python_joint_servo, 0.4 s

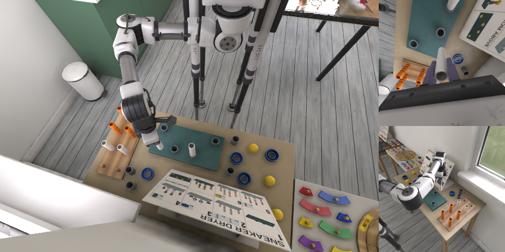R joints 84 95 -85 112 -84 93 -92, 646 -214 202, 1 -1 -100, 87 50 0, 24. Torso joints 665. Base. Camera 853 -4 815, -41 -13 -90, -19 98 -6
arm.servo_j([1.466, 1.664, -1.477, 1.956, -1.462, 1.623, -1.598])
arm.gripper.move(0.024)
torso.move(0.665)
base.move(0.000, 0.000, 0.000)

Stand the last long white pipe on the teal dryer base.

arm.servo_j([1.456, 1.645, -1.479, 2.091, -1.466, 1.614, -1.453])
arm.gripper.move(0.010)
